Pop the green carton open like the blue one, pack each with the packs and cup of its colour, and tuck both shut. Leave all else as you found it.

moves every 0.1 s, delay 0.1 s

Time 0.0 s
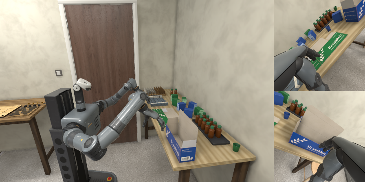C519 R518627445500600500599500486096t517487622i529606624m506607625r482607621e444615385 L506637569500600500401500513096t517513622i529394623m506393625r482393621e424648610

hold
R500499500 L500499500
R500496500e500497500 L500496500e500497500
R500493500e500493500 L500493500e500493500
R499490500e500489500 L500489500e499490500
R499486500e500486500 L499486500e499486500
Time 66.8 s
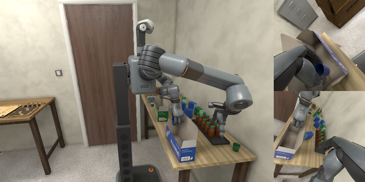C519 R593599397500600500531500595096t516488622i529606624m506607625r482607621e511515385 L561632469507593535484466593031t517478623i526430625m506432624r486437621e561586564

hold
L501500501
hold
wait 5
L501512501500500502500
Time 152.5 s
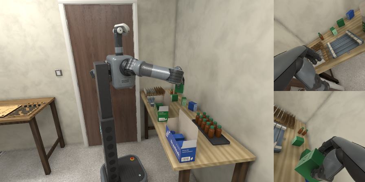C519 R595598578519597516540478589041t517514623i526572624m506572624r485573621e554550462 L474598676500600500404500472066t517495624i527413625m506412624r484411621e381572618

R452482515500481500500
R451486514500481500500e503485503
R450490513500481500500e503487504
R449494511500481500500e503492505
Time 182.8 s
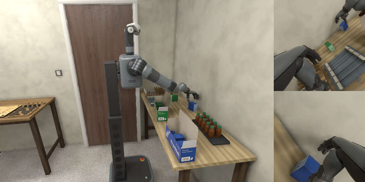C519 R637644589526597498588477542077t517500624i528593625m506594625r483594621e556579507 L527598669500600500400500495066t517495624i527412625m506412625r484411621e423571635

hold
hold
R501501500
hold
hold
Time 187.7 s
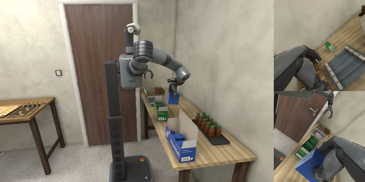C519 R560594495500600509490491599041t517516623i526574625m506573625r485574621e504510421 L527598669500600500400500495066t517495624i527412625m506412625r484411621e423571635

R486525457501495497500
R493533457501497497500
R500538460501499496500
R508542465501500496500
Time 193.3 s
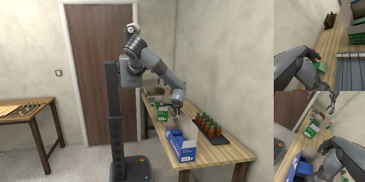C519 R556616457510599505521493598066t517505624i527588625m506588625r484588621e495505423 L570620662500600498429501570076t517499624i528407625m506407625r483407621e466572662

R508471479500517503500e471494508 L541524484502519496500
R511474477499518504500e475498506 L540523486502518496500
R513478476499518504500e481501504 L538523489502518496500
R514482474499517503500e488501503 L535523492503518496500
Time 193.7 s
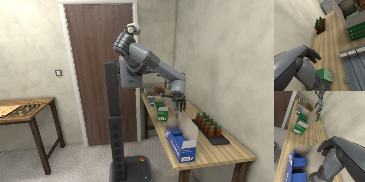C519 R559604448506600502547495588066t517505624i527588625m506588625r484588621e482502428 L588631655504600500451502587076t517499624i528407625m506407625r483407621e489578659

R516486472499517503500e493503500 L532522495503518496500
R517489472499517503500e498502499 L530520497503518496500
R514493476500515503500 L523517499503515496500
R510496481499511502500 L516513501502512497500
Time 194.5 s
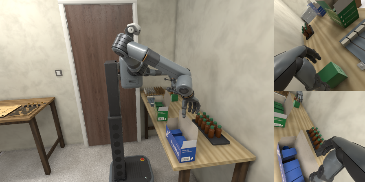C519 R568597432500600500573500568066t517505624i527588625m506588625r484588621e480502428 L605643653512599502486500599076t517499624i528407625m506407625r483407621e519577648

hold
hold
hold
L500500499
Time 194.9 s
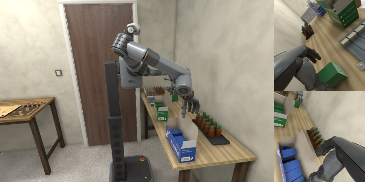C519 R568597432500600500573500568066t517505624i527588625m506588625r484588621e480502428 L605643653512599502485500599076t517499624i528407625m506407625r483407621e519577648

hold
L500500500
hold
hold
L500508499500499500500t500496500i500504500m500506500r500505500
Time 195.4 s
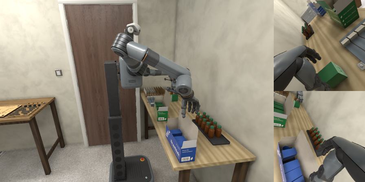C519 R568597432500600500573500568066t517505624i527588625m506588625r484588621e480502428 L605643653512599502485500599076t517499624i528407625m506407625r483407621e519577648

L499517499500498500500t500491500i499510500m500511500r501510500
R500500500 L499519499t500490500i499510500m500512500r501511500
L500517500t500490500i499510500m500512500r501511500
L500516500t500491500i499511500m500512500r501512500
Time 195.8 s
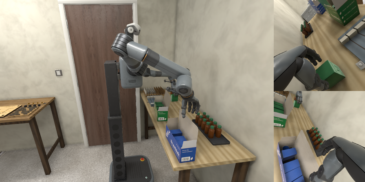C519 R568597432500600500573500568066t517505624i527588625m506588625r484588621e480502428 L605649653511599502483500599057t517491624i527417625m506418625r484417621e520579646

L500515500t500491500i499512500m500512500r501512500
L500509500t500504500i499511500m500505500r501506500
Lt500501499i500502499m500501499r501506500
L499502501t501493499i500502499m500501499r500501499
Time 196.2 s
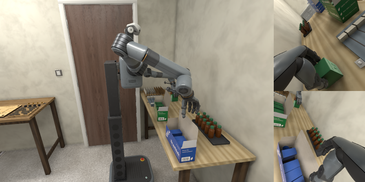C519 R567597432500600500573500568066t517505624i527588625m506588625r484588621e480502428 L605654653512599502484500599044t516489624i526428625m506428625r485429621e523579643

Lt501484498i500503499m500503499r500502499
Lt501482498i500506499m500504499r500503499
Lr500502500
L500499499t501483498i499509499m500506499
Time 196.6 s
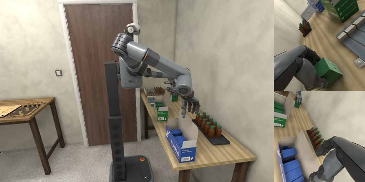C519 R568597432500600500573500568066t517505624i527588625m506588625r484588621e480502428 L605654653512599502484500599041t516485623i526428625m506428624r485429621e523579643

L500491499r500503499
L500480499
L498464495i499509498
L495453488
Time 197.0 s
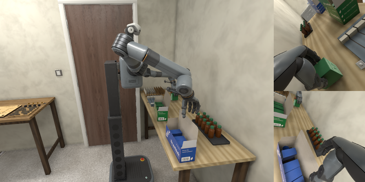C519 R568597432500600500573500568066t517505624i527588625m506588625r484588621e480502428 L605648652511599502484500599040t516485624i526428625m506429625r485429621e520579645

L492450479
L490454470499501500500
L489459463499502501500e482495512
L488463460
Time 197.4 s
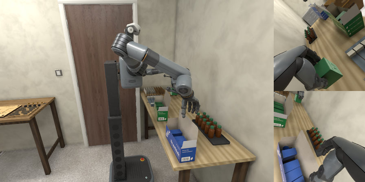C519 R567597432500600500573500568066t517505624i527588625m506588625r484588621e480502428 L601628642512599502484500599040t516485624i526429625m506429625r485429621e509579652

L487467458499501501500
L486469456498502501500
L486470454499502502500
L486472453499502502500
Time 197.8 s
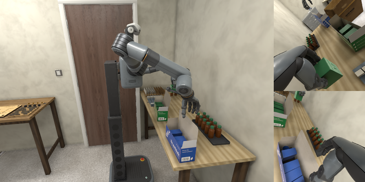C519 R568597432500600500573500568066t517505624i527588625m506588625r484588621e480502428 L595613624510599501487500599040t516485624i526429625m506429625r485429621e504577656

L486475452
L485477452499502501500
L485478452499502501500
L484478452499502501500
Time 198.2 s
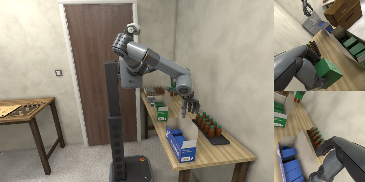C519 R568597432500600500573500568066t517505624i527588625m506588625r484588621e480502428 L588603603508600501489500599040t516485624i526429625m506429625r485429621e504578655

L484479451499502501500
L483481450499502500500
L483482450499503499500
L481484450500504498500
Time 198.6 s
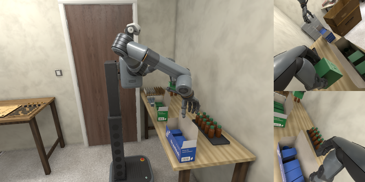C519 R568597432500600500573500568066t517505624i527588625m506588625r484588621e480502428 L581594581508600500492501600040t516485624i526429625m506429625r485429621e509578653

L481484451500503498500
L481485452500503498500
L484487459500503498500
L488490468500502498500
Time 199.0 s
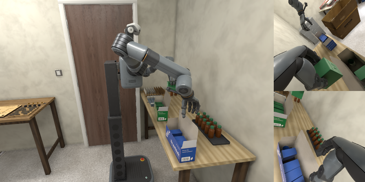C519 R568597432500600500573500568066t517505624i527588625m506588625r484588621e480502428 L572588560511599500497500600040t516485624i526429625m506429625r485429621e518579647

L493495483m500506498r500501500
L497498495
hold
hold
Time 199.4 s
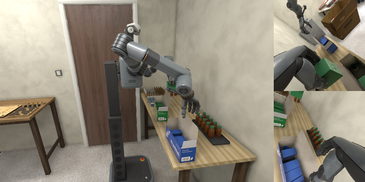C519 R568597432500600500573500568066t517505624i527588625m506588625r484588621e480502428 L570586553512599501498500600040t516485624i526429625m506429624r485429621e523579643

hold
hold
B496500505
B485500519
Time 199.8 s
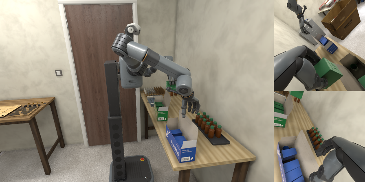C519 R568597432500600500573500568066t517505624i527588625m506588625r484588621e480502428 L570586554512599500498500600040t516485624i526429625m506429624r485429621e523579643

L498499501 B471499538
R495498501 B461498552
R493496502 L492497502 B459498553
B465498543
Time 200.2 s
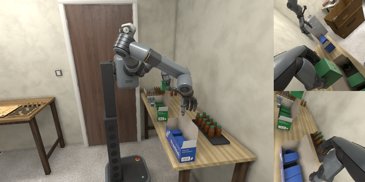C519 R567598442500600500565500576066t517505624i527588625m506588625r484588621e480502427 L555586563512599502486500599040t516485624i526429625m506429624r485429621e502579646

R501501499 B478499527
R506504498 B493500505
R509505498 L510503499 B500500481
R507503500 B502500462
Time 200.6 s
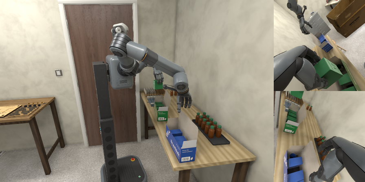C519 R564597447500600500560500580066t517505624i527588625m506588625r484588621e480502427 L544585567512599502480500598040t516485624i526429625m506429624r485429621e481579647

R499500499 L501499498500501500500 B501500449
B500500445
R494498497 B499500451
B499500466
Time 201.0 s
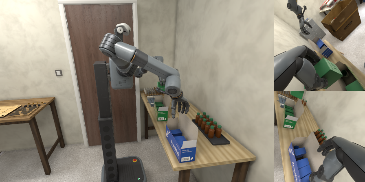C519 R550597430500600500571500571066t517505624i527588625m506588625r484588621e465502424 L549586552512599500496500600040t516485624i526429625m506429624r485429621e497579641

R503500502 L502501502 B500500487
R505500504
hold
hold
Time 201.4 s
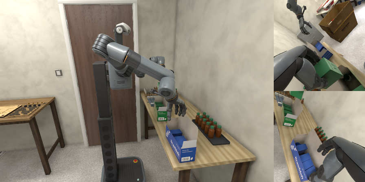C519 R547597426500600500574500568066t517505624i527588625m506588625r484588621e458502423 L550586548512599500500500600040t516485624i526429625m506429624r485429621e503579638

hold
hold
hold
L501500501
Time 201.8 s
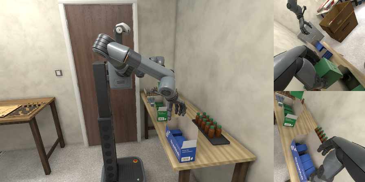C519 R546597427500600500574500568066t517505624i527588625m506588625r484588621e459502423 L549586548512599500500500600040t516485624i526429625m506429624r485429621e503579638

hold
hold
L498513500
L496528499
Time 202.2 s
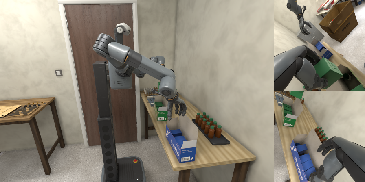C519 R547597427500600500574500568066t517505624i527588625m506588625r484588621e459502423 L550586548512599500500500600040t516485624i526429625m506429624r485429621e503579638

L496540498501500500500
L497548499
L499552501
L501551501
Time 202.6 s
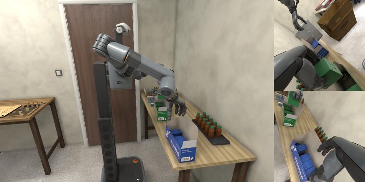C519 R547597427500600500574500568066t517505624i527588625m506588625r484588621e459502423 L548606548512599501500499600040t516485624i526429625m506429624r485429621e496584639

L502543501499499500500
L503533501
L502518501
L500505500500500499500t502483497i500508498m500507497
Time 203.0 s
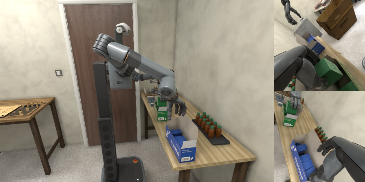C519 R547597427500600500574500568066t517505624i527588625m506588625r484588621e459502423 L550623549512599500499500600040t516485624i526429625m506429624r485429621e489589639

hold
hold
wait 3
L500499501
hold
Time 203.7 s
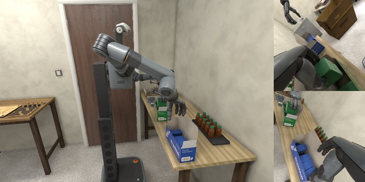C519 R547597427500600500574500568066t517505624i527588625m506588625r484588621e459502423 L549623548512599500499500600040t517485623i526428625m506429624r485429621e489589639

hold
hold
L500509503499502501500
L501519505499503501500
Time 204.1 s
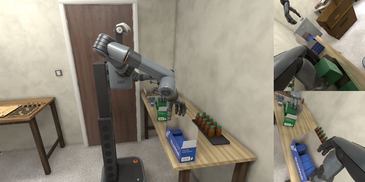C519 R547597427500600500574500568066t517505624i527588625m506588625r484588621e459502423 L549624549512599500499500600040t517485623i526428625m506429624r485429621e489589639

L501526504
L500529502
L500530502
L500528503
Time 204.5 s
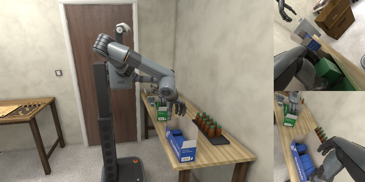C519 R547597427500600500574500568066t517505624i527588625m506588625r484588621e459502423 L550636550511599499502501600040t517485623i526428625m506429624r485429621e486591638

L499521508
L499513514t500483498m500507498
L500505519e490498507
L499501519
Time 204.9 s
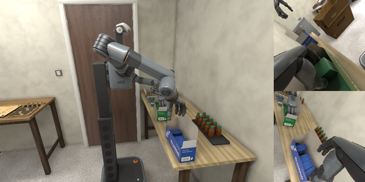C519 R547597427500600500574500568066t517505624i527588625m506588625r484588621e459502423 L550644555512599499502501600040t517485624i526428625m506429624r485429621e483592639

L499500511
L500499503
L500499493
L501499485
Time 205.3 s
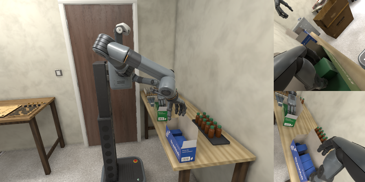C519 R547597427500600500574500568066t517505624i527588625m506588625r484588621e459502423 L550644559512599499501501600040t516486624i526429625m506429624r485429621e481591641

L501504484
L500510487
L499515492
L500517497
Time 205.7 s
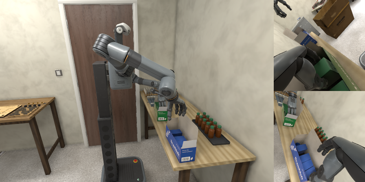C519 R547597427500600500574500568066t517505624i527588625m506588625r484588621e459502423 L550647552511599499502501600040t516486624i526429625m506429624r485429621e483593637

L499515500
L499511501
L500506500
hold
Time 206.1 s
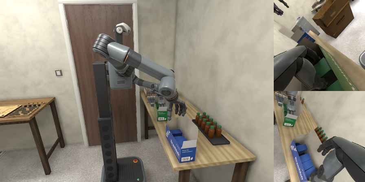C519 R547597427500600500574500568066t517505624i527588625m506588625r484588621e459502423 L550653552511599499501501600040t516486624i526429625m506429624r485429621e482595636

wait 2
Lt501491499i500504499m500504499r500501500
L500497501t500501500i500501500m500501500r500501500
L500489500i500499500m500499500r500499500
L500480500t500501500i500498500m500498500r500498500
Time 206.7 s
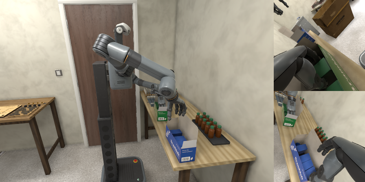C519 R547597427500600500574500568066t517505624i527588625m506588625r484588621e459502423 L550653552512599499501501600042t516487624i526428625m506429624r485429621e482595636

L500471500t500501500i500497500m500497500r500497500
L499467500t500502500i500497500m500497500r500497500
L499479501t500506500i501490500m500490500r499489500
L500493501t500508500i501487500m500487500r499486500
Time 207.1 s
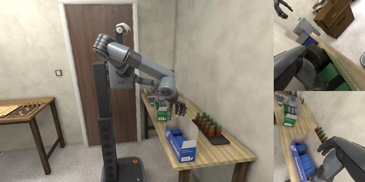C519 R547597427500600500574500568066t517505624i527588625m506588625r484588621e459502423 L550641552512599499501501600047t516489624i526425625m506426624r485426621e484592638

Lt501505500m500489500
hold
Lt500499500
Lr500499500
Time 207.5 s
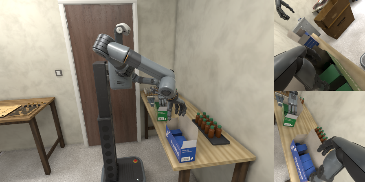C519 R547597427500600500574500568066t517505624i527588625m506588625r484588621e459502423 L550640552512599499501501600066t517495624i527413625m506412624r484413621e484592638

L500488500t500495500i500505500m500505500r500504500
L500467501498499501500
L501452503496496502500t500496500
L502448505493492504500t500496500i500502500m500501500
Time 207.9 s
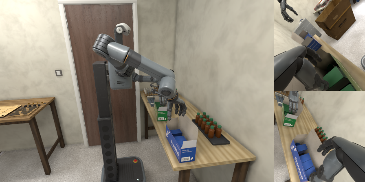C519 R547597427500600500574500568066t517505624i527588625m506588625r484588621e459502423 L550630552511599497500503600058t517491624i527417625m506416624r484416621e485590640

L504453507491489506500t500499500i500501500r500501500
L506462506489488506500i500499500
L510472505488487506500i500499500
L514480503487487507500e493507496
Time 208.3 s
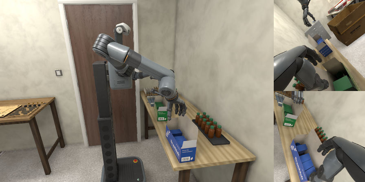C519 R546597427500600500574500568066t517505624i527588625m506588625r484588621e459502423 L552611554505599484483516597056t517489624i527417625m506417624r484417621e484587644

L518484500487487507500
L521487497488487507500
L525489494488487506500
L530490491488487506500
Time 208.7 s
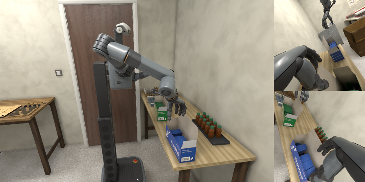C519 R547597427500600500574500568066t517505624i527588625m506588625r484588621e459502423 L560604553499594466462531587056t517490624i527417625m506417624r484417621e483590641

L535490488489487506500
L539490484489486507500
L541490481489486507500
L543490478489486506500
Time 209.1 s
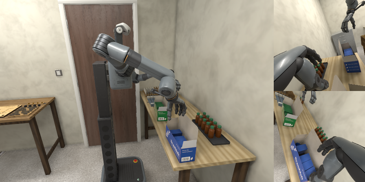C519 R547597427500600500574500568066t517505624i527588625m506588625r484588621e459502423 L575599546498587450442539571056t517490624i527417625m506417624r484417621e489593634

L544491477489486506500
L543491477489485506500
L540492478489485506500
L537493480490485506500
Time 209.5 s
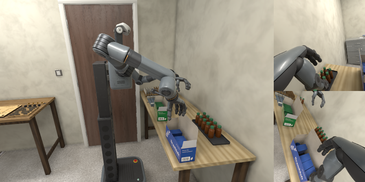C519 R547597427500600500574500568066t517505624i527588625m506588625r484588621e459502423 L594595536501577436424542550056t517490624i527417625m506417624r484417621e500595622

L531495483491487505500
L523496487492489504500
L514497492495492503500
L505498497498496501500
